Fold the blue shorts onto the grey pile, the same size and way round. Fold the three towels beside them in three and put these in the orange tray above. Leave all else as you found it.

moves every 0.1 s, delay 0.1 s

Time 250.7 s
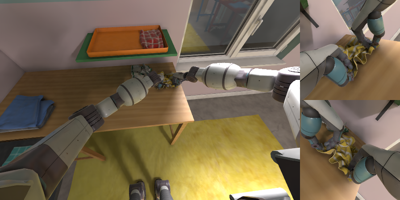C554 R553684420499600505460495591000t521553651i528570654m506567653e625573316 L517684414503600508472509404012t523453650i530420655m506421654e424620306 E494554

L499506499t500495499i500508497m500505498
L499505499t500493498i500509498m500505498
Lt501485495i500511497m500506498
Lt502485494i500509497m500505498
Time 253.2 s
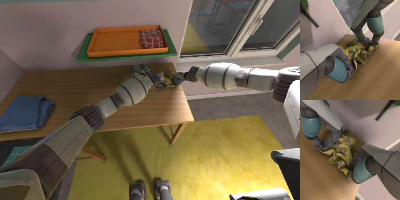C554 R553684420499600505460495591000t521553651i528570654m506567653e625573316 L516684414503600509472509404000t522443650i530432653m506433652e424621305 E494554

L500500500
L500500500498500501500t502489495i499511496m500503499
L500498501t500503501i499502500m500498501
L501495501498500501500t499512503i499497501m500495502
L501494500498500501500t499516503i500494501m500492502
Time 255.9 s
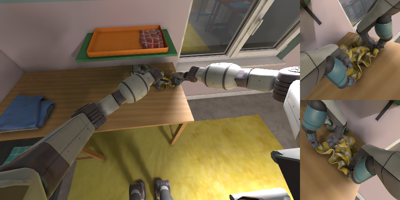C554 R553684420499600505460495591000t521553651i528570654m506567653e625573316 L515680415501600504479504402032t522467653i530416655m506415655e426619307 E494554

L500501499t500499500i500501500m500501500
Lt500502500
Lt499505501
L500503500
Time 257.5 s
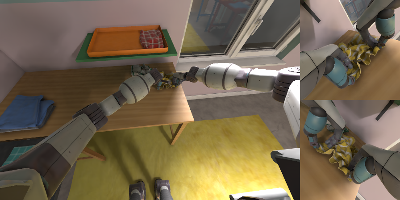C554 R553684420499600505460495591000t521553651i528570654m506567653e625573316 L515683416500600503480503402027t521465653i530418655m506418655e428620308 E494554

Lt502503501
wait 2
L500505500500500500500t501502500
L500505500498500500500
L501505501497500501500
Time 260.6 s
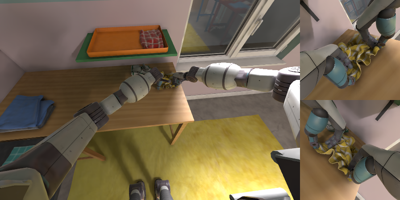C554 R553684420499600505460495591000t521553651i528570654m506567653e625573316 L515683416500600501480501402028t521466653i530418655m506418654e429619308 E494554

Lt503477493i500513496m500507498
Lt502478493i500514496m500507498
L500504499m500506499
L500504499t501492498
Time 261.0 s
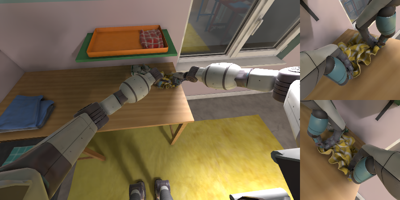C554 R553684420499600505460495591000t521553651i528570654m506567653e625573316 L515684416500600501480501402000t523444647i530431651m506427652e429619308 E494554

L500505499t500498500i499505499
L499506499t500503502i499502500m500500501
Lt500505503i500500501m500499502
Lt500506503i500499501m500498502
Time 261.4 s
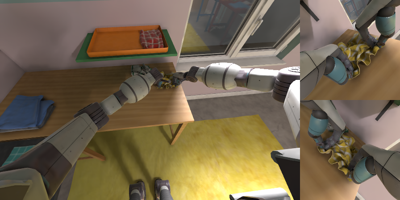C554 R553684420499600505460495591000t521553651i528570654m506567653e625573316 L515684416500600501480501402000t522445649i529431652m506429652e429619308 E494554

L499507500t500506502i500498501
Lt500506502
Lt500508503i500496502m500497502
L499507499t500509503i500494502
L499506499t501504502i500497501m500499501
Lt501499500i500501500m500501500
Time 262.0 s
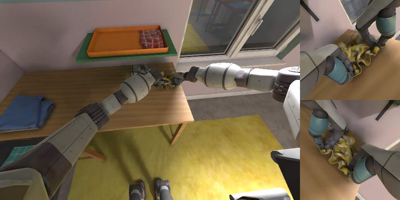C554 R553684420499600505460495591000t521553651i528570654m506567653e625573316 L515684417500600501480501402000t521449651i529430653m506428653e429619308 E494554

Lt501498500
Lt502492497i500506498m500503499
Lt502486494i500510496m500505498
L499505500t503482492i500512495m500506497
L499505499t503482492i500512495m500505498
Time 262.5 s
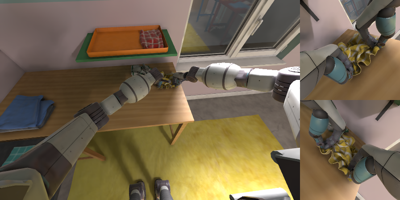C554 R553684420499600505460495591000t521553651i528570654m506567653e625573316 L515684416500600501480501402000t521445650i530433652m506432652e429619308 E494554

L499505499
L499506499t504482493i499513495
Lm500503500
Lt504482492i499514495m500503499
Lt504481492
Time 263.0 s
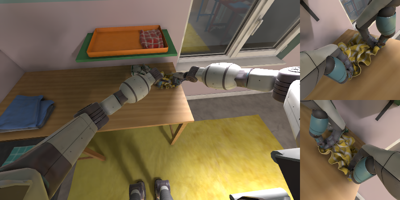C554 R553684420499600505460495591000t521553651i528570654m506567653e625573316 L515684416500600501481501402000t521444649i530433652m506435651e429619308 E494554

Li499515494m501503498
Lm501503499
Li499515494
hold
Lt504480491i500516494m500503499
R500500500 L499506499
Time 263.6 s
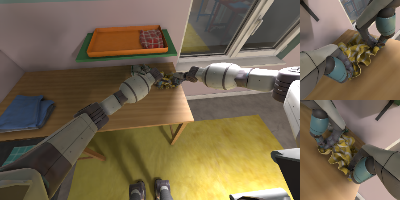C554 R553684420499600505460495591000t521553651i528570654m506567653e625573316 L515684416500600501480501402000t520444650i529433653m507437651e429619308 E494554

R500499500 L499504499
R500497500 L499502498m500504498
R501495500 L499500498t504480491
R501493499 L499498498
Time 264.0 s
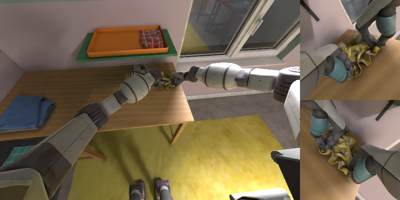C554 R553683420499600505460495591000t521553651i528570654m506567653e626573316 L515683416500600501481501402000t521443650i531433654m506437651e429619308 E494554

R500492498 L499495498500500500500t504480491
R500493497 L500492498i498517493
R500493497 L500492497
R500494498 L500493498
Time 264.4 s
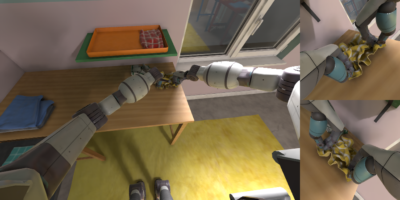C554 R553680419499600505460495591000t521553651i528570654m506567653e627571315 L514682415500600501481501402000t521443650i530432654m506437651e427619307 E494554

R500494498 L499494498
R500495498499500501500 L499494498
R500496498 L499496498
hold
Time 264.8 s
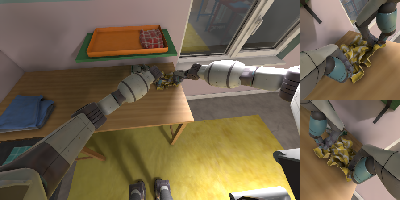C554 R553677418498600505460495591000t521553651i528570654m506567653e628570314 L514678414500600501481501402000t520443650i528432654m506437651e426619307 E494554

hold
hold
R500500500 L500498501t504481491i501516493m500503499
L500496501500499500500t503490495i501510496m500500501
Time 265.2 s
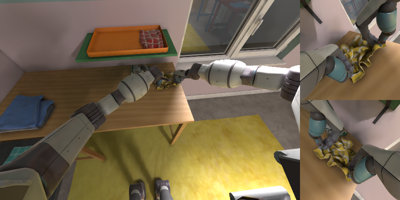C554 R553676418498600505460495592000t521553651i528570654m506567653e629570314 L514678414500600501481501402000t520443650i528432654m506437651e426619307 E494554

L500495502t501507500i501498499m499492502
L500497501500499500500t500513502i501496501m499492502
L500498502500499500500t500515503i501492502m499490503
L500498502m500495501
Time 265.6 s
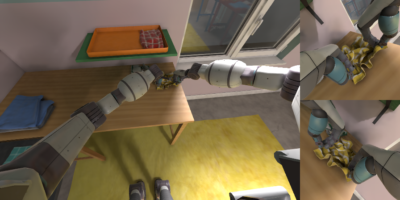C554 R553676418498600505460495592000t521553651i528570654m506567653e629570314 L514676415500600501482501402003t521452651i531429654m505430654e426618308 E494554

L500499503500499500500t500508501i500494500m501494500
L500500503500499500500t500502500i499498500m501498500
L500501503500498500500t500504500i499496500m500496500
L500501503t500502500i500498500m500498500
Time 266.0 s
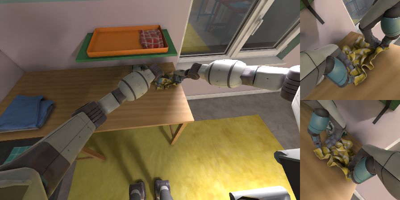C554 R553676418498600504460495592000t521553651i528570654m506567653e629570314 L514675416500600501483501401017t521461653i530423655m506424655e427618308 E494554

L500501503500499500500t500505501i500496500m500495500
L500502503500499500500t501507501i500494500m500493500
Lt501509500i500491499m500490500
Lt500510500i500491500m500490500
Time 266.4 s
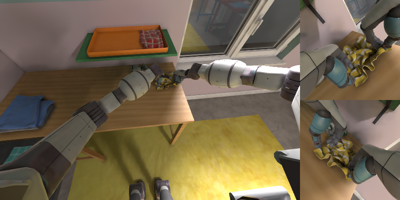C554 R553676418498600504460495592000t521553651i528570654m506567653e629570314 L514676417500600501485501401030t521467653i530417655m506417654e428618309 E494554

hold
hold
Lt500501500
hold
hold
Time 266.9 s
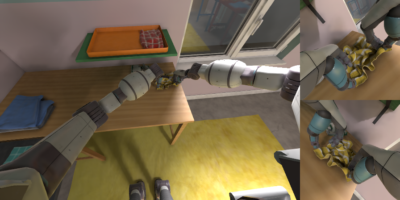C554 R553676418498600504460495592000t521553651i528570654m506567653e629570314 L514676417500600501485501401046t521475653i530409655m506408655e428618309 E494554

hold
L500504500
L500509500
L500512499
L499511499
L499507500
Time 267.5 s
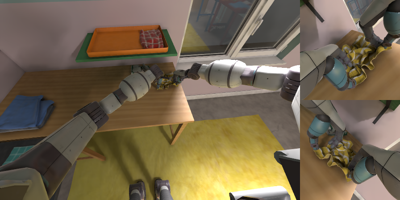C554 R553676418498600504460495592000t521553651i528570654m506567653e629570314 L514679417500600501485501401046t521475653i530409655m506408655e429618308 E494554

hold
hold
hold
L500503500
L500507500
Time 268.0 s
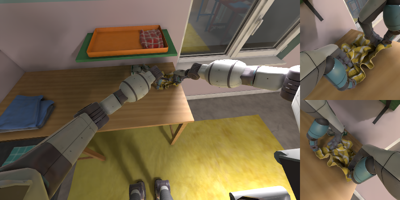C554 R553676418498600504460495592000t521553651i528570654m506567653e629570314 L514680417500600501485501401046t521475653i530409655m506408655e429619308 E494554

L500511500
L500513500
L500511500
L500511499
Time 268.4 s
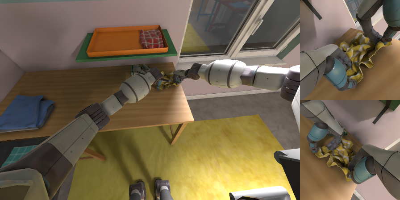C554 R553676418498600504460495592000t521553651i528570654m506567653e629570314 L514683417500600501485501401046t521476653i530409655m506408655e430620307 E494554

L500509499t501499500i500499499
L500507499
L500506500
L499505500t502500500
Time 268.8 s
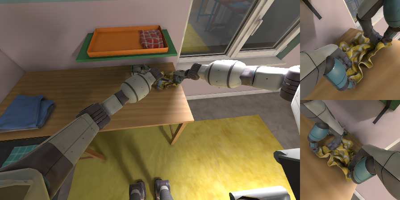C554 R553677418498600504460495592000t521553651i528570654m506567653e629570315 L514683418500600501485501401046t520475653i530409654m506408654e431620308 E494554

Li499500500
L500504500t503500501i499500501m501501500
L500503500t502500501i500499501
Lt501496500i500502500m500502500
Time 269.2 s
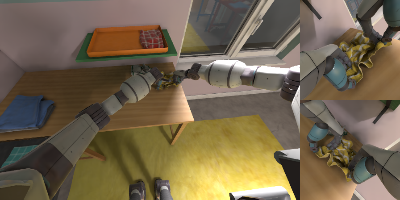C554 R553676418498600504460495592000t521553651i528570654m506567653e629570314 L514683417500600501485501401046t520475653i530409654m506408654e430620308 E494554

Lt501491499i500505499m500503500
Lt501494499i500504499
Li500502500
Lt501500500
L500504500499500500500i500499500
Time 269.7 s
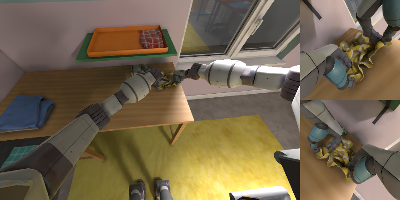C554 R553676418498600505460495592000t521553651i528570654m506567653e629570314 L514683417500600501485501401037t521470652i529412654m506412654e430620307 E494554

L500504500498500500500t500501500i500499500
L500505500
hold
Lt500501501
hold
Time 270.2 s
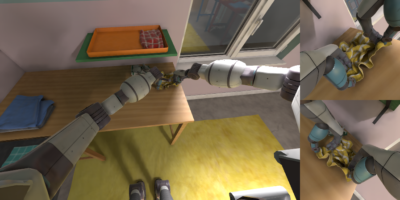C554 R553676418498600505460495592000t521553651i528570654m506567653e629570314 L514683418500600500485500401038t521470652i529413654m506412654e431619308 E494554

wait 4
Lt501500500
Li500502500m500503500
Lt501494499m500502500
Lt502484497i500508499m500504499
Lt502475493i500514497m500507498
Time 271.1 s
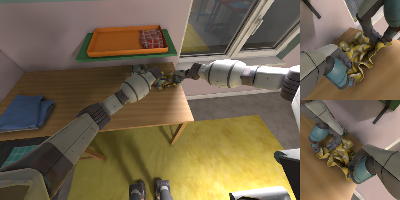C554 R553676418498600504460495592000t521553651i528570654m506567653e629570314 L514683418500600499485499401035t521469653i529413654m506414654e431619308 E494554

Lt502475492i500516496m500509497
Lt502483494i500513496m500508498
L500504500t501490497i500509498m500506499
Lt501492498
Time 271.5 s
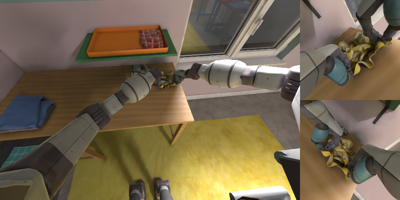C554 R553676418498600505460495592000t521553651i528570654m506567653e629570314 L514684417500600500485500401001t523446647i530425651m506423651e431620307 E494554

L500505499t500493498m500503500
Lt500495499i500508499
Lm500503500
Lt500493498i500509498m500503500
Lt501485495i500513496m500506499
Lt501484494i500514495m500506498
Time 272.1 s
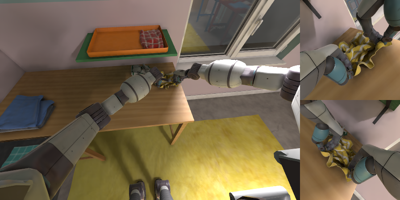C554 R553676418498600504460495592000t521553651i528570654m506567653e629570314 L514684418500600500485500401000t523447649i530426653m506426652e431620308 E494554

L500506499t501484494i500515495m500507498
Lt501483493i499516494
L500505500
Li499517494m500506498
hold
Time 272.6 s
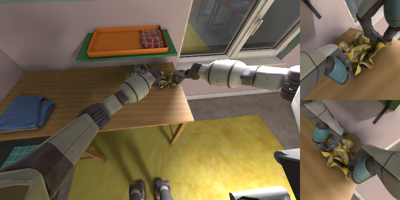C554 R553676418498600504460495592000t521553651i528570654m506567653e629570314 L514683418501600500485500401000t523446649i529426653m506428653e431620308 E494554

Lt502482493
Lm501506497
Li500518493
Lt502481492m501507497
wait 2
L499501498
R500500501 L498495497
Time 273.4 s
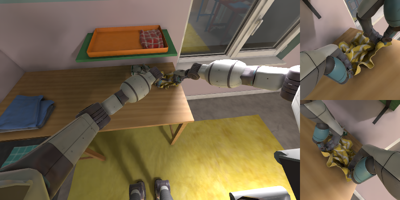C554 R553676418498600505460495592000t521553651i528570654m506567653e629570314 L514683418500600500485500401000t523446650i529426654m506429653e431620308 E494554

R500498500 L497488496500499501500i500519493
R499495500 L497481494501499501500
R499493497 L495477490502500500500
R498492494 L493478487
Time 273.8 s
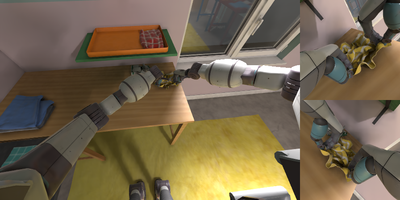C554 R553675418498600505460495592000t521553651i528570654m506567653e629569313 L513679416499600500486500401000t523445650i529425654m506429653e428620307 E494555

R498489490501501500500 L491479484501500500500
R496486487 L490480483501500500500
R496483482500501500500 L489481480501500500500e476501492
R495480479500501500500 L487481479501500500500e475500492
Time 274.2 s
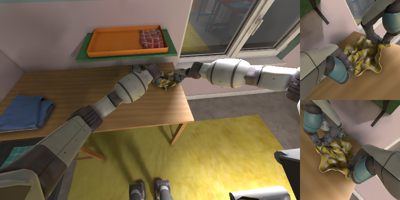C554 R552671416498600506461494592000t521553651i528570654m506567653e632568311 L511671411500600502486502401000t523445650i529425654m506429653e421621304 E494554

R494479477500501500500 L487482478501500500500
R494480476500501500500 L487483478501500500500
R494479478500501501500 L488482479501500500500
R495479479500501501500 L488481480501500500500
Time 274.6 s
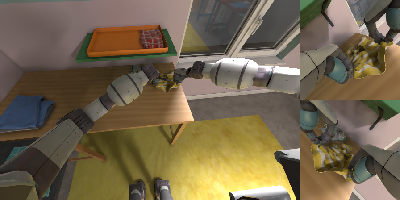C554 R550662407498600506462493592000t521553651i528570654m506567653e638566306 L505662402500600505486505401000t523445650i529425654m506429653e411621300 E494554

R495480480501501501500 L489481480501500500500
R495480481 L489481481501500500500
R494481481501501500500e509491491 L490480481
R494480482501501500500 L490480481501500500500
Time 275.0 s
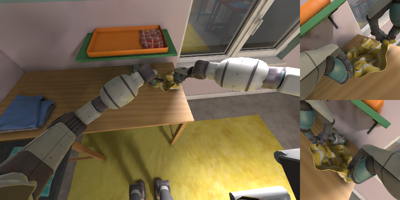C554 R548654399497600508464491593000t521553651i528570654m506567653e643563300 L501655395500600508486508401000t523445650i529425654m506429653e403622297 E494554

R493480482 L490479481e482495495
R495481481501501501500 L490480481501500500500
R494480481 L491478482501500500500
R494479481 L491479481501500500500
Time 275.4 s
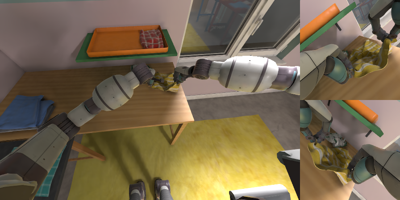C554 R545645391497599510465489593000t521553651i528570654m506567653e646560297 L496646386501600510486510401000t523445650i529425654m506429653e397620294 E494554

R494478481501500500500 L491478481501500500500
R494479481 L490479482501500500500
R494481483501501501500 L491480484
R495483486501501501500 L493483486501500500500
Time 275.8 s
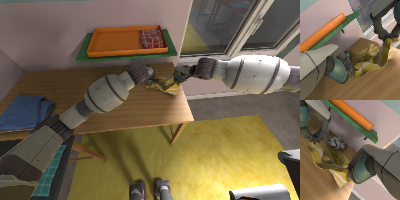C554 R543638385496599512466488593000t521553651i528570654m506567653e649558293 L493638380501599512486512402000t524445650i529425654m506429653e391619292 E494554

R496487489 L495487489e491495499
R497490492 L496491492
R498494495500500500500 L498494496
hold
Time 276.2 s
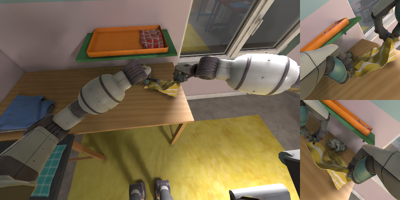C554 R541631379495599513467486593000t521553651i528570654m506567653e651557291 L490631374501599513486513402000t523445650i529425654m506429653e388618291 E494554

hold
hold
L500500500
hold
